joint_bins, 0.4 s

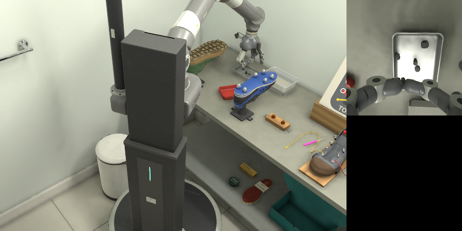R joints 2 62 -25 72 11 61 -20, 704 -188 82, -2 0 -100, 88 -48 -1, 1, tips 0 -15 157, 30 94 176, 0 10 160, -30 94 176. Torso joints 810. Base. Camera -1080 -454 1176, 72 28 -64, 37 -93 1

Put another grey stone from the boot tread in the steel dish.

134 148 132 112 132 122 130 0 128 128 128 128 128 128 128 128 128 128 128 128 128 128 128 128
